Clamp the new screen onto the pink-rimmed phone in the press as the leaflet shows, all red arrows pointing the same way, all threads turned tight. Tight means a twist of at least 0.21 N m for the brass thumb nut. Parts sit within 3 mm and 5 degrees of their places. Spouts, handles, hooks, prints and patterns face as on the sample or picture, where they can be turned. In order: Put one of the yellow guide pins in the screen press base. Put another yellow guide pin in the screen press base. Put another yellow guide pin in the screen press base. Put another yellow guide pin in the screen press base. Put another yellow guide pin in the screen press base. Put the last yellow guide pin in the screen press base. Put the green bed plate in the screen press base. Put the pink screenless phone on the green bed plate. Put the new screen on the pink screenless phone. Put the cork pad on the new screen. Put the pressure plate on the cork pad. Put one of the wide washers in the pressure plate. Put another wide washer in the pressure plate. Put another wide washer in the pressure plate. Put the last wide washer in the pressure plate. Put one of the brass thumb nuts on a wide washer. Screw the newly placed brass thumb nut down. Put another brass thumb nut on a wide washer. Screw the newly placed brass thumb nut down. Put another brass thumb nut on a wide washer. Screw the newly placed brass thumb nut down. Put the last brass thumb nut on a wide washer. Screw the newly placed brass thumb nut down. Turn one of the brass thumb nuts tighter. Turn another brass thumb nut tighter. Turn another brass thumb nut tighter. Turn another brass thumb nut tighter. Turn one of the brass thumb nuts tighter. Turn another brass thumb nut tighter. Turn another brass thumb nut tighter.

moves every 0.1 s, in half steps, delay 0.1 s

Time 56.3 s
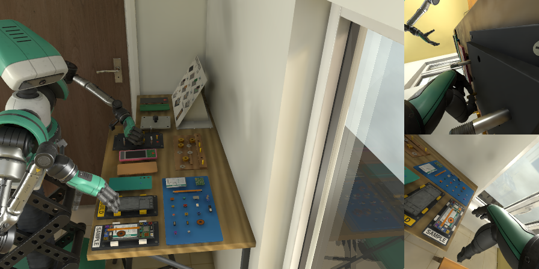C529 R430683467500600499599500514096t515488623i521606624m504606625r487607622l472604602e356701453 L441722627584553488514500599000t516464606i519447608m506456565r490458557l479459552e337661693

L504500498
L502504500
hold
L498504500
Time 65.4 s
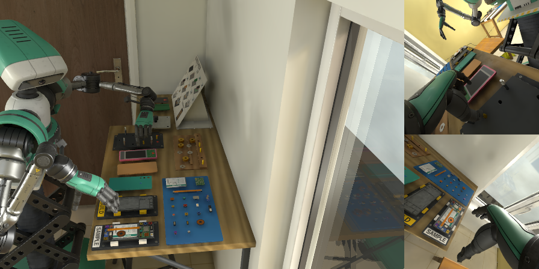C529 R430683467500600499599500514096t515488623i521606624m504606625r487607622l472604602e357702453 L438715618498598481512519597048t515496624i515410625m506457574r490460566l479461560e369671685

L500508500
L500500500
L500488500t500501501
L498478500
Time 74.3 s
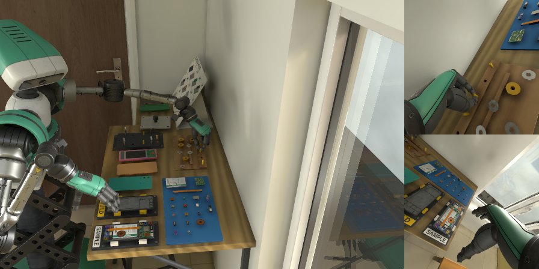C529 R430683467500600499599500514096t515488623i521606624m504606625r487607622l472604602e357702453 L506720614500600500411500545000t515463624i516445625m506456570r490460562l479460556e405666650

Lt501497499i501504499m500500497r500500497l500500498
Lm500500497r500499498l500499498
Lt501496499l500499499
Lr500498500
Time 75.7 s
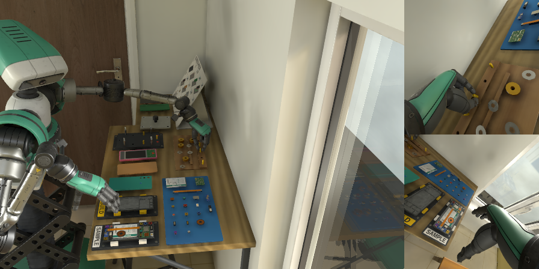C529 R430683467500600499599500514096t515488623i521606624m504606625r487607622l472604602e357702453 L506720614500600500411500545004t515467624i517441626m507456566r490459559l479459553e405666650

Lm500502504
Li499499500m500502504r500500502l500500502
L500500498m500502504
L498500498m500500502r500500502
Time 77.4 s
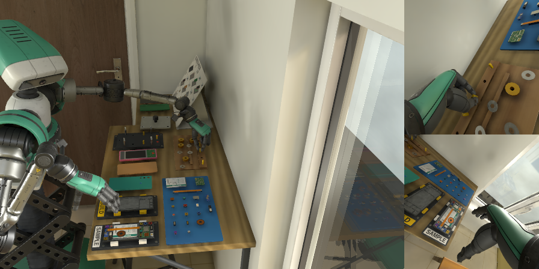C529 R430683467500600499599500514096t515488623i521606624m504606625r487607622l472604602e357702453 L506720614500600500411500545000t515464624i516446626m507456573r490460565l479461558e405666650

Lm500500497r500500497l501500497
Lm500500497r500500497
Lm500500497l500500498
Lm500500497r499500497l500500498
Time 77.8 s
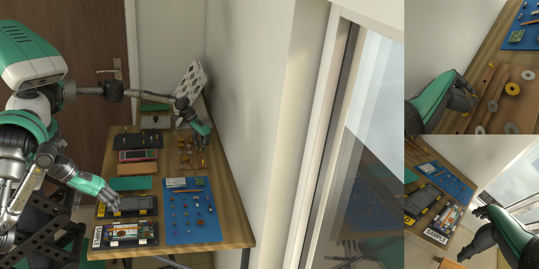C529 R430683467500600499599500514096t515488623i521606624m504606625r487607622l472604602e357702453 L506720614500600500411500545000t515464624i517446625m507456569r491460561l479461555e405666650

hold
L500490500m500500497r500499497l500499498
L500470500
L496446500500502500500t502489497m500500497r500499498l500499498
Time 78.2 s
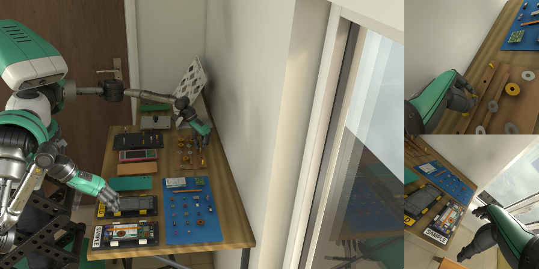C529 R430683467500600499599500514096t515488623i521606624m504606625r487607622l472604602e357702453 L506719614500600500411500545000t515464624i517446625m507456566r490460558l479460553e405666650

L490424502500508500500e497462514
L470420505500516500500
L436432509500524500500i501511496m500499499r499498499l500499499
L407456514500528500500
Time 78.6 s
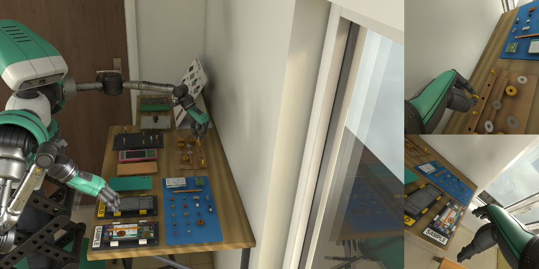C529 R430683467500600499599500514096t515488623i521606624m504606625r487607622l472604602e356701453 L502704614500600500415500552000t515464624i517446625m507456563r490459557l479459551e403660654

L393474518500528500500
L387488517500528502500e431500579
L387496515500530502500e427500571
L387500515500530502500
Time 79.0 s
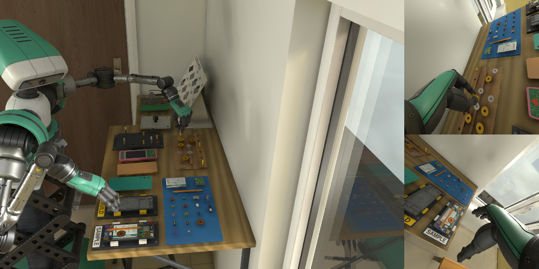C529 R430683467500600499599500514096t515488623i521606624m504606625r487607622l472604602e357702453 L480699618501600500427500568000t515464624i516446626m507455563r490457556l478458551e390659672

L387502515500530502500
L387502517500530502500
L387500517500530502500
L387504517500530502500
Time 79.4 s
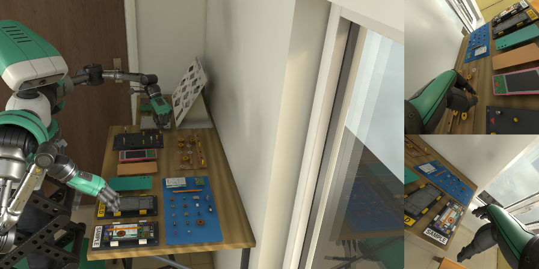C529 R430683467500600499599500514096t515488623i521606624m504606625r487607622l472604602e357702453 L457699622501600500442500582000t515464624i516446626m507455563r490457556l478458551e375660684

L387508515500530502500
L391518515500530502500
L397534514500528502500
L421554511500522502500
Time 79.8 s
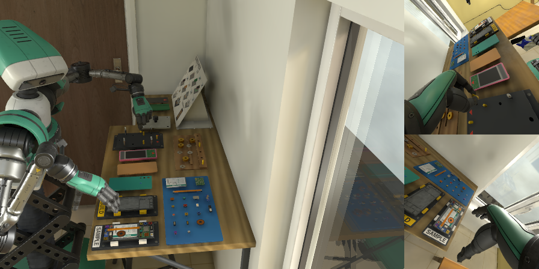C529 R430683467500600499599500514096t515488623i521606624m504606625r487607622l472604602e357702453 L435701625501600500461500592000t515464624i516446626m507455563r490457556l478458551e357660691

L460570506500512502500
L488568503500506502500
L498550502e500502500
L500528500
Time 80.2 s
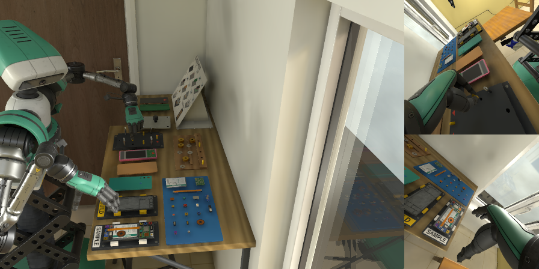C529 R430683467500600499599500514096t515488623i521606624m504606625r487607622l472604602e357702453 L427714626500600500469500595000t515464624i516446626m507455563r490457556l478458551e349661692

L500510500
hold
hold
L500500500
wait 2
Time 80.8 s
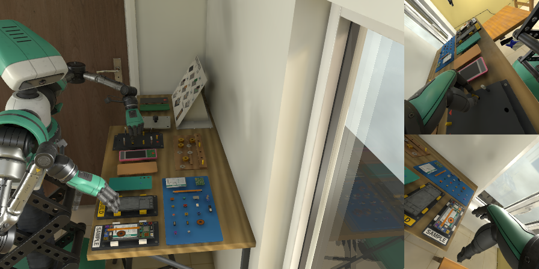C529 R430683467500600499599500514096t515488623i521606624m504606625r487607622l472604602e357702453 L427717626500600500469500595000t515464624i516446626m507455563r490457556l478458551e349661692

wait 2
L500504502
L500508502
L500510500
L502510498
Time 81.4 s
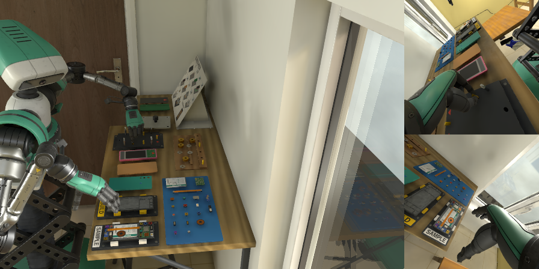C529 R430683467500600499599500514096t515488623i521606624m504606625r487607622l472604602e357702453 L427718627500600500469500595000t515464624i516446626m507455563r490457556l478458551e349661692

L500510500
L500512502
L500514502
L500514502
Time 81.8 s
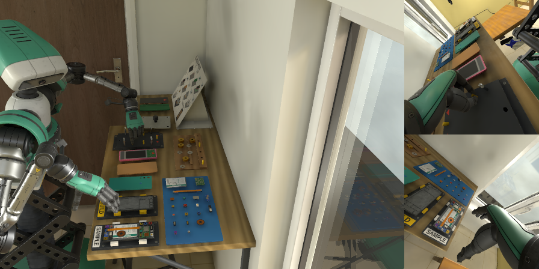C529 R430683467500600499599500514096t515488623i521606624m504606625r487607622l472604602e357702453 L427720627500600500469500595000t515463624i516446625m507455563r490457556l478458551e350662692

L500516500
L500518500
L500500500
hold
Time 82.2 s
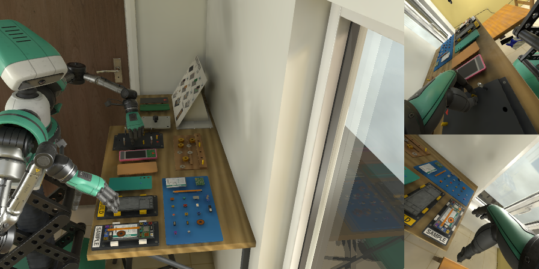C529 R429683467500600499599500514096t515488623i521606624m504606625r487607622l472604602e357702453 L427721627501600500469500595000t515464624i516446625m507455563r490457556l478458551e350662692

hold
hold
hold
hold
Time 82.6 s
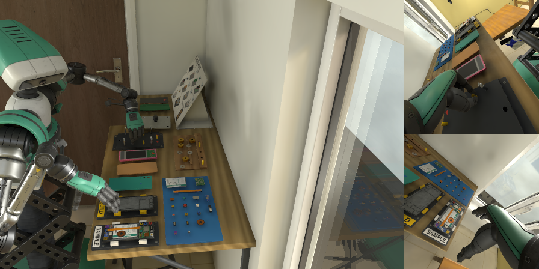C529 R430683467500600499599500514096t515488623i521606624m504606625r487607622l472604602e357702453 L427721627500600500469500595000t515464624i516446625m507455563r490457556l478458551e350662692

L500502502i502509497
L500504502500500502500t501495499i501504499
L500502502t500501500i499500500
L500496500i499499500
L500480500t500502500
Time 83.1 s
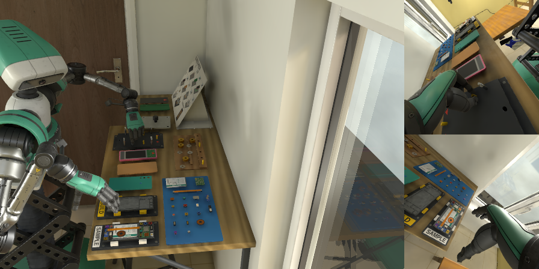C529 R430683467500600499599500514096t515488623i521606624m504606625r487607622l472604602e357702453 L427721627499600500469500595000t515465624i516445626m507455563r490457556l478458551e350662692

L502458500500498500500t500502500i500498500
L510436494500490500500t500504500i500497499
L527424487500482500500i499493499m500502503r500500503l500501504
L555436474500474500500t500502500i499494500m500503505r500501504l500501503
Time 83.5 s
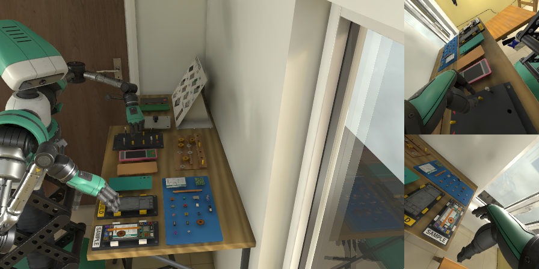C529 R430683467500600499599500514096t515488623i521606624m504606625r487607622l472604602e357702453 L428711626500600500464500593004t515468624i516443625m507455563r490457556l478458551e350661692

L586458464500466500500m500500506r500502507l501502506
L602480454500464500500m500500504r500501504l500500503e587502476
L606492452500464500500r500499504l500500503
L606498452500464500500m499500502r500500502l500500502
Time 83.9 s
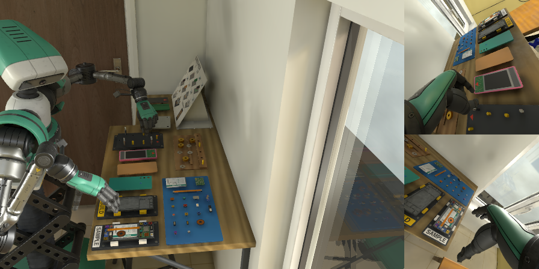C529 R430683467500600499599500514096t515488623i521606624m504606625r487607622l472604602e357702453 L446703618499600500444499583007t515469624i515437626m507457569r490459562l478460556e363661689

L604500452498464498500m499500502r500500502
L606500452500464498500m500500502
L606502454500464498500m500500502r500501501l501500501
L606502452500462498500m500500502r500501501e579490431
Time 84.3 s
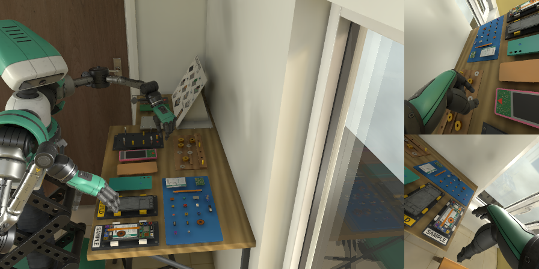C529 R430683467500600499599500514096t515488623i521606624m504606625r487607622l472604602e357702453 L468703608499600500424499565007t515469624i515437626m506457571r490459565l478460558e382662679

L606502454500462498500m500500502e575488425
L606502454500464498500m500500502r500500501l500501501e574488413
L606506454500464498500m500499502
L606510452502464498500
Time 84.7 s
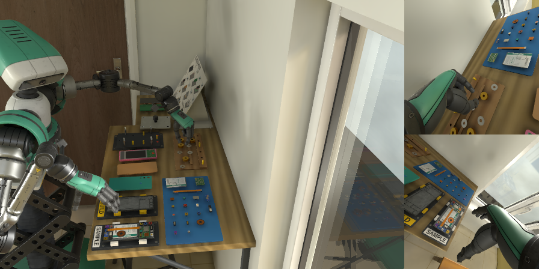C529 R430683467500600499599500514096t515488623i521606624m504606625r487607622l472604602e357702453 L490703599499600499410499543007t515469624i515437626m506457573r490460566l478461559e398660663

L600524456502464498500
L573542467502472498500
L545556480500482498500
L520554493500492498500
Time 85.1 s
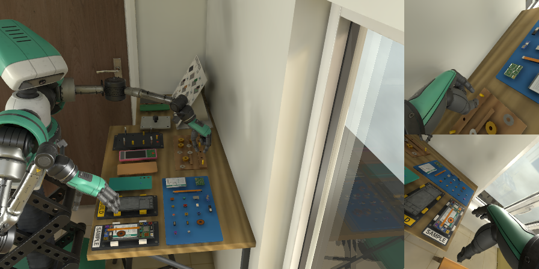C529 R430683467500600499599500514096t515488623i521606624m504606625r487607622l472604602e356701453 L507709590498600500403498522007t515469624i515437626m506456575r490460566l478461560e409660640

L508542500
L502522504
hold
hold
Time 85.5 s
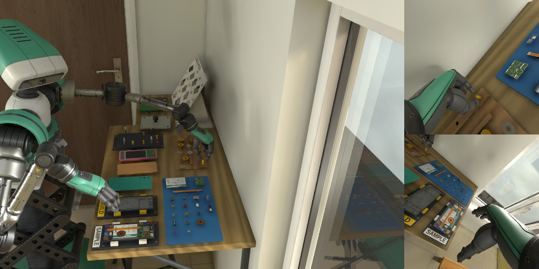C529 R430683467500600499599500514096t515488623i521606624m504606625r487607622l472604602e356701453 L509716590499600500402499520007t515469624i515437626m506456575r490460566l478461560e410664635

hold
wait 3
L498508498
L498516496
L500518498
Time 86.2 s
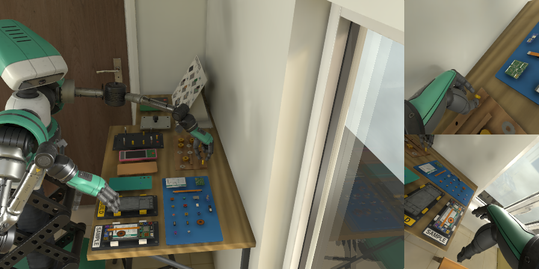C529 R430683467500600499599500514096t515488623i521606624m504606625r487607622l472604602e356701453 L509717590499600500402499520007t515469624i515437626m506456575r490460566l478461560e410664635

L500514500
hold
hold
hold
